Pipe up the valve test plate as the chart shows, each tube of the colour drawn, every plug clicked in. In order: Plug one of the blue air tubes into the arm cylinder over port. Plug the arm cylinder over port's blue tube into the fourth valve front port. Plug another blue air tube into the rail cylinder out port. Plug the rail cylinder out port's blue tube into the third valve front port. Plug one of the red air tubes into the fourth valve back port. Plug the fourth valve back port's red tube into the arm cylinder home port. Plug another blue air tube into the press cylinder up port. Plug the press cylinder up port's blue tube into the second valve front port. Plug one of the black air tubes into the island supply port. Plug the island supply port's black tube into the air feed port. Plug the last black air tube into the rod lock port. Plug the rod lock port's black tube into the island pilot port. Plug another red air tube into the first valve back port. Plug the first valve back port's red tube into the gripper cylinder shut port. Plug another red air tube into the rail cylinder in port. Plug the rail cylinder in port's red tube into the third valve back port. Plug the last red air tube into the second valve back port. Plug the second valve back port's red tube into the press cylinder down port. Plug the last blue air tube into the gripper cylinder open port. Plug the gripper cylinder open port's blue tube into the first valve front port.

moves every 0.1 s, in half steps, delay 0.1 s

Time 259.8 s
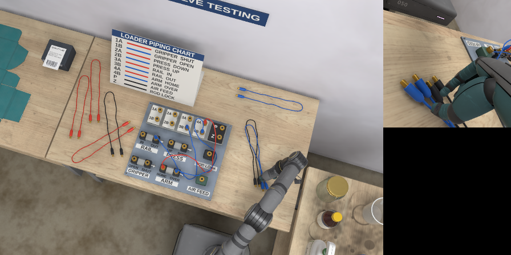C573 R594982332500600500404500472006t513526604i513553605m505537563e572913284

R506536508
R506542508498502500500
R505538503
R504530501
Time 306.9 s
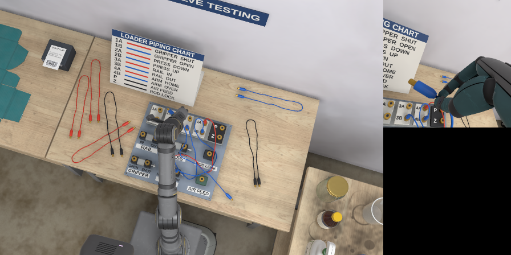C573 R495893374486598513570501571000t513535604i513547605m505538553e490893283

R489644487460506460500
R496658493474504473500
R499664496485502486500
R501668496
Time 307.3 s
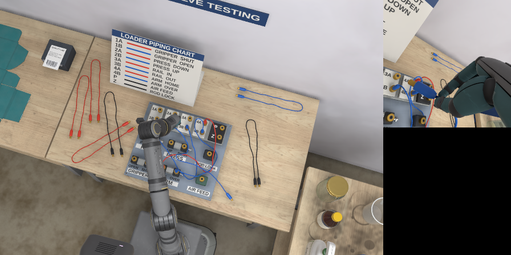C573 R493916371508599492573500569000t513535604i513548605m505538553e486893282

R502668499
R502666499
R502658499
R502644499
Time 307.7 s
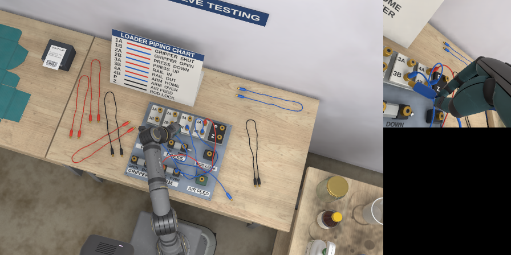C573 R493943371509599489573500568000t513535604i513548605m505538553e486892279

R500618498
R500590498
R500554500
R502528500t500505498i501494498
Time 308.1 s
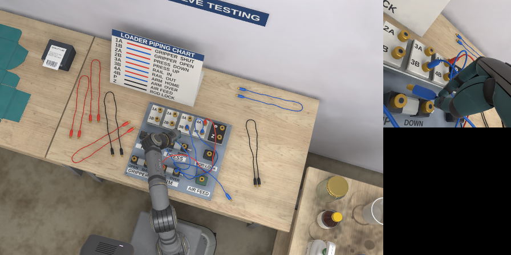C573 R493962371509599489573501568000t513535604i513548605m505538553e485893281

R502508500t500503499i501497499m500499501
Rm500499502
Rm500499503
Ri500497499
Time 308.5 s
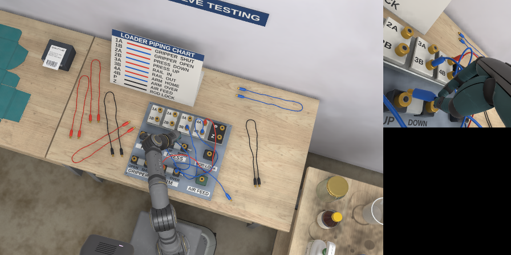C573 R493964371509599490573501568000t513534604i514548605m505537554e485893282

hold
Rm500500501
hold
hold
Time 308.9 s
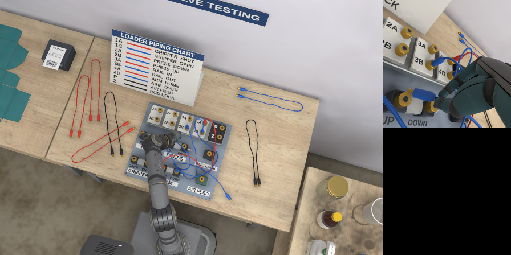C573 R493964371509599490573501568000t513534604i513548605m505537556e485893282

hold
hold
R498500500488500489500
R494502501478500478500
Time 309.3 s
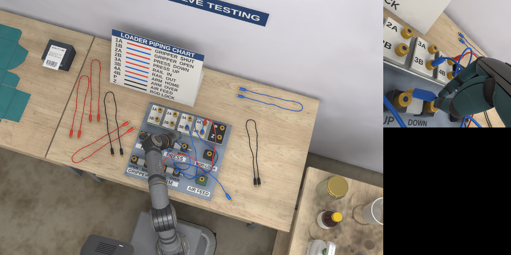C573 R493964371509599490573501568000t513534604i513548605m505537557e485893282

R489504504469500468500
R488504505467500465500
R493504504475500476500
hold
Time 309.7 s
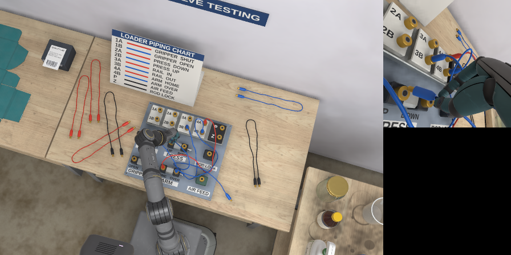C573 R492964371522595476573500568000t513534604i513548605m505537557e482897289

R502500500495500495500
hold
hold
hold
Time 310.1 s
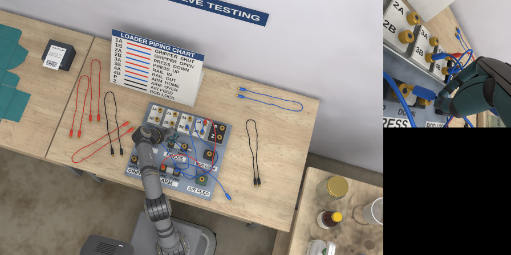C573 R492965371528591470573499569000t513534604i513548605m505537557e480899292

hold
hold
R502498499
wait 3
R503502497
R506506493
R506508491
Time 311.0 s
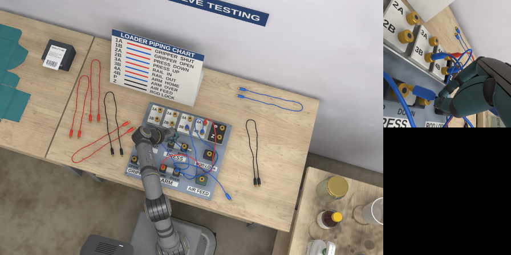C573 R492965371528591471573499569000t513534604i513548605m505537557e480899291

R506508493
R503508497
R502508499
R502510499
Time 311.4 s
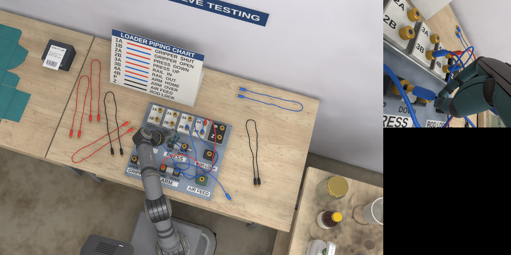C573 R492966369528591471573499569000t513534604i513548605m505537557e480898291

R502508500
R500508500e491502502
R500506502
hold
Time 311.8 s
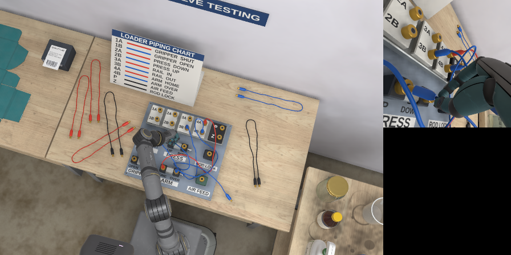C573 R492967369528591471573499568000t513534604i513548605m505537557e480898291

hold
Rt501504499i501495499
R500502500t501505498i501494498m500500499
Rt501506498i501493498m500500498
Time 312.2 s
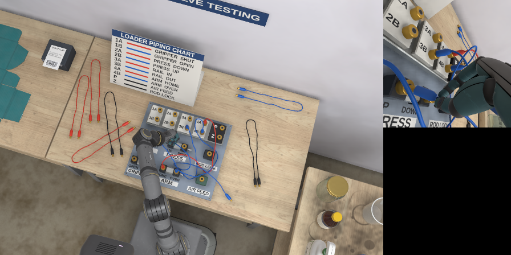C573 R492968369529591470573499568000t513534604i513548605m505537557e479899291

Rt501508498
Rt501509497i501492497m500500498
Rm500501498
hold
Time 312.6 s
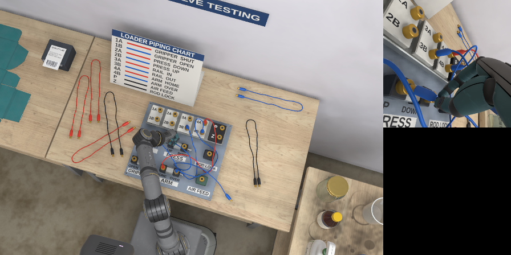C573 R492968369529591470573499568000t513535604i513547605m506537555e479899291

hold
R500496502m500500499
R500490502
R500484502
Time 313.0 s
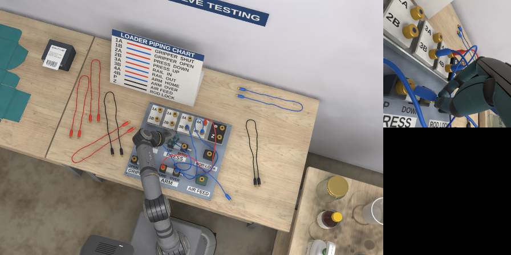C573 R492968369529591470573499568000t513535604i513547605m506538553e479899291

R502482500
Rt501506498i501494498
Rt501503499i501497499m500500501
R502496500m500499503
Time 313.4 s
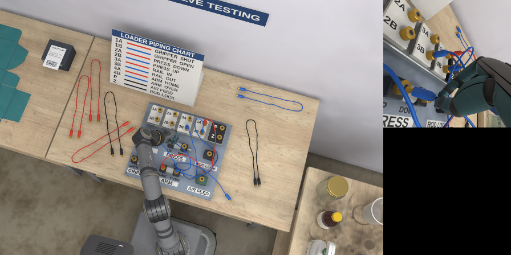C573 R492965369528591471573499569000t513535604i513547605m506538553e479898291

hold
Rt500503499m500499503
hold
hold
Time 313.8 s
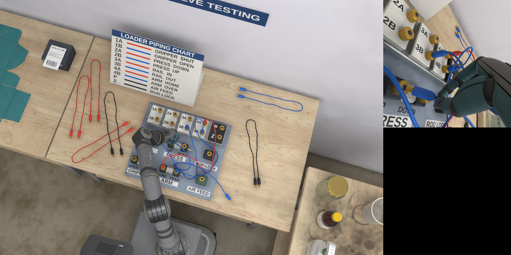C573 R492965370528591471573499569000t513535604i514547605m506537556e479898290

hold
R504502501
R506506501
R506508501
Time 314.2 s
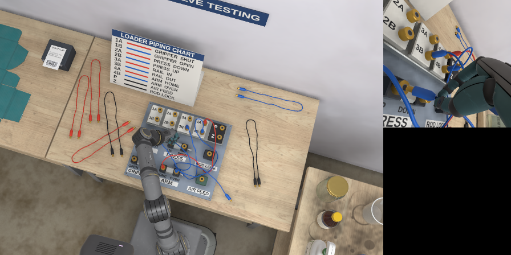C573 R492965370528591471573499569000t513535604i514547605m506536557e479898291

R506510501
R504510499
R502510499
R500508500
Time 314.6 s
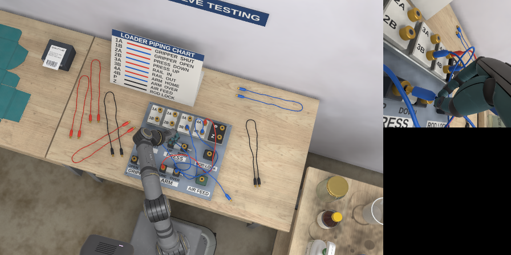C573 R493967370528591470573499569000t513535604i514547605m506536557e479898291

R500506502
R500504502
hold
hold
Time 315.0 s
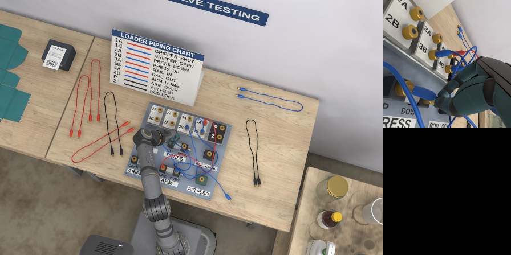C573 R493968370529591470573499569000t513535604i514547605m506536557e479899291

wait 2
R499498504
R495498505
R489496510
R487496511i500497499
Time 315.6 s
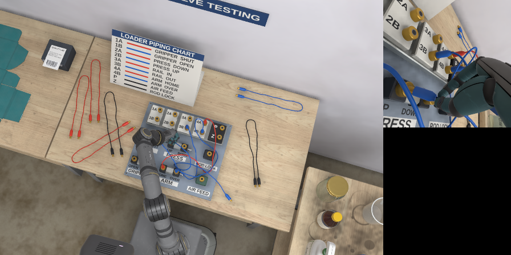C573 R492968370528591470573499569000t513535604i514547605m506536557e479899292

R485498513
R487500513m500500501
R487502513t501503499i500496499
R489502510501500502500
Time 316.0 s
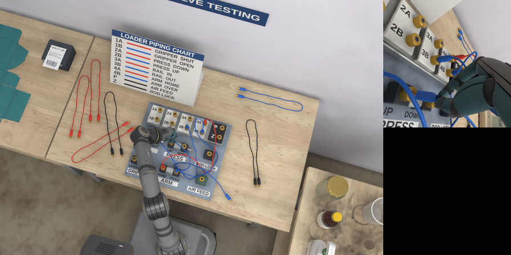C573 R490967372529591471573499569000t512535604i514547605m506536557e478900293

R495504505513500513500t502504499m500500499
R502502499526500527500i501496499
R510502494536500537500
R510504492540500540500
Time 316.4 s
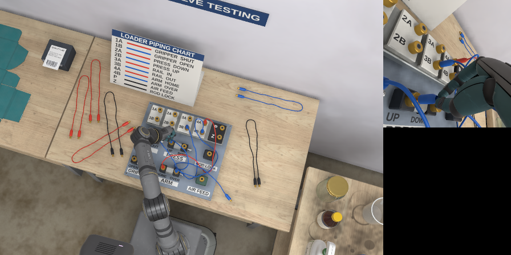C573 R488967373521595478573499569000t512535604i514547605m506536556e479899292

R508504494530500530500m500501499
R505504497
hold
hold
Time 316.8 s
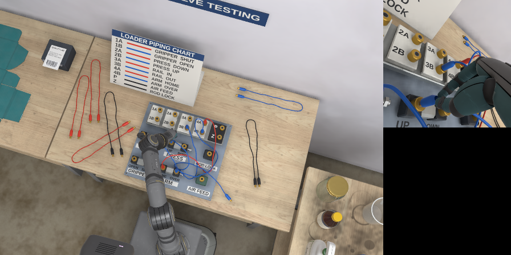C573 R488967373507600493573500569000t512535604i514547605m506537556e483894284

hold
hold
hold
hold
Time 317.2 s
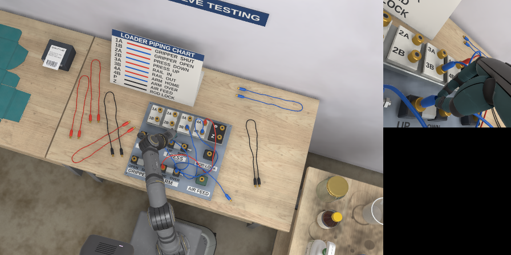C573 R488967373506600494573500569000t512535604i514547605m506537555e483894283

R506508499
R509510498
R509514498
R507518498
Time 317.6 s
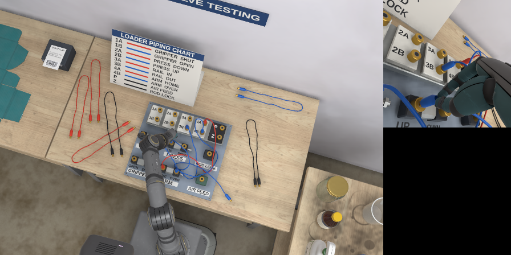C573 R489967373506600494573500569000t512535604i514547605m506537555e484894283

R504522499
R502524499
R500526500
R500530500
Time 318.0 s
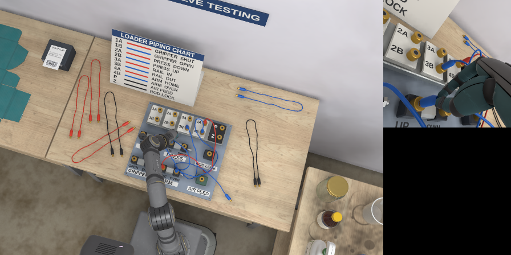C573 R489968373506600494573499569000t512536604i514547605m506537555e484894283

hold
hold
hold
R500514500
R500506500
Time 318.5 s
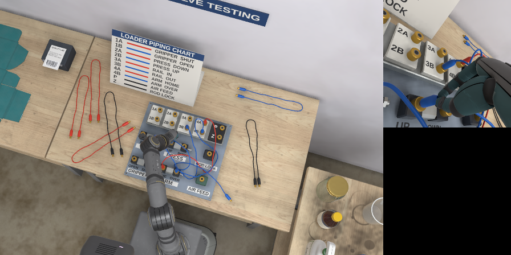C573 R490969373506600495573499569000t511536604i514547605m506537555e483894284

R496504499
R494504499
hold
hold
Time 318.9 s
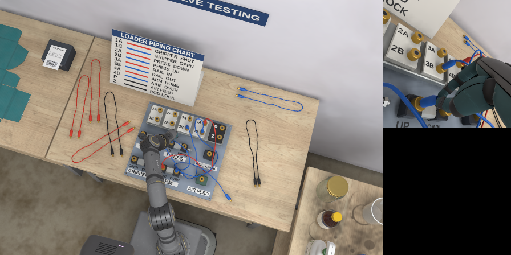C573 R489968373506600494573500569000t511536604i514547605m506537555e484894283

R500508500
hold
hold
R502514500
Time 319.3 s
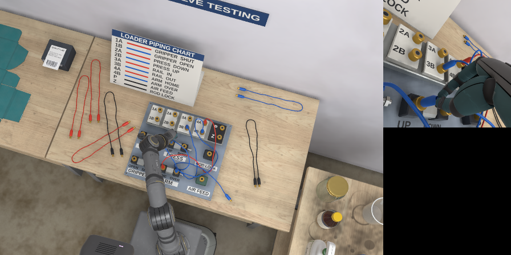C573 R489968373506600494573500569000t511535604i514547605m506537555e483894283

R501520502
R501524502
R501528502
R502532500
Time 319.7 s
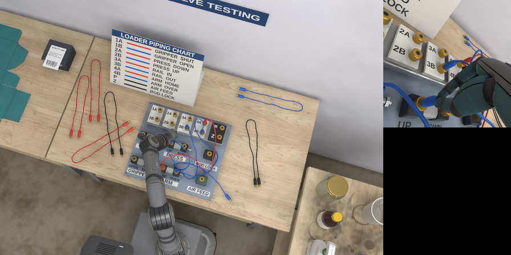C573 R489968373506600495573499569000t511535604i514547605m506537555e483894284

R502536500
R502536499
hold
hold
